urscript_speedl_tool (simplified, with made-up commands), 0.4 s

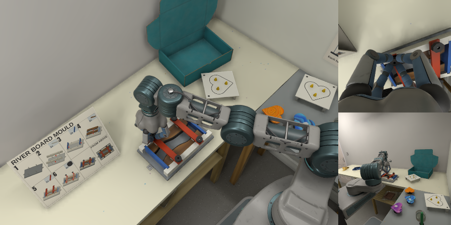R -67 982 559, 0 100 0, 93 0 -37, 17, tips 0 -19 155, 18 0 155, 0 18 155, -18 0 155. Base. Camera 1049, -1 83 56, 100 1 0

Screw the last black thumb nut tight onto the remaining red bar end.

speedl(in_tool([0.000, 0.000, 0.000, 0.00, 0.00, 0.31]), a=5)
rq_move(251)
set_thumb([0.000, 0.000, 0.000])
set_index([0.000, 0.000, 0.000])
set_middle([0.000, 0.000, 0.000])
set_ring([0.000, 0.000, 0.000])
set_base([0.000, 0.000, 0.000])
